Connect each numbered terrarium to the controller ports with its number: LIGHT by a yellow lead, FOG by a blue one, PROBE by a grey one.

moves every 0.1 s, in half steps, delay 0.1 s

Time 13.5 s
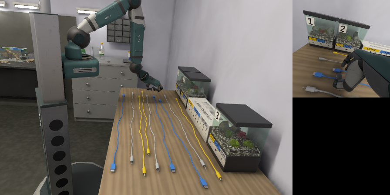C521 R522606558509588547598500482015t517526606i518568607m506543575e479474532

R519540490508512497500t500499500
R526550487510514497500
R522544488510512497500
R515530492506508497500i499500500
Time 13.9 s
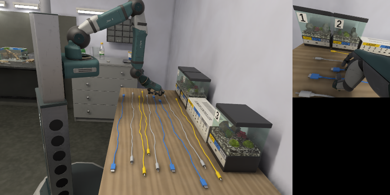C521 R525614556513585551597500474017t517524606i518570607m506543575e485483532

R507516493504504498500
R504506497
hold
R500500500500500500500
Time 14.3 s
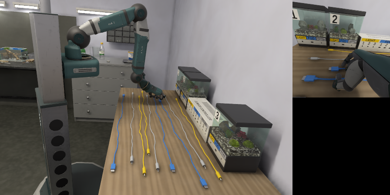C521 R528618555517583554595500470017t517524606i517570607m506543575e488488532

hold
hold
R506504503
R513508508
R520516515500498500500
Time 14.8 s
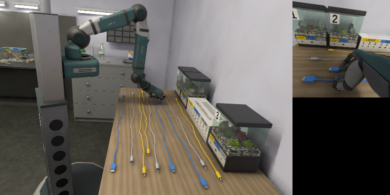C521 R528619556517583554595500470017t517524606i517570607m506543575e488489532

R526520519
R522516515500498500500
R515510510
R507506505
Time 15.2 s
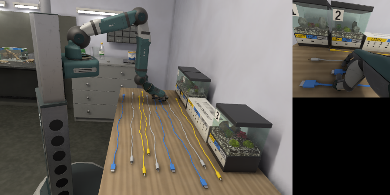C521 R533622559516583554596500471017t517524606i517570607m506543575e489492534

hold
hold
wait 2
R500504500
R500506500
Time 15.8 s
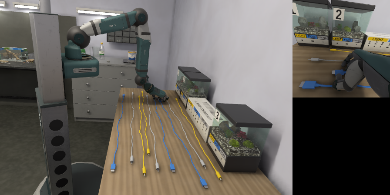C521 R534623560516583554596500472017t517524606i517570607m506543575e489493534

R500508500
R500508500
R500506500
R500506498
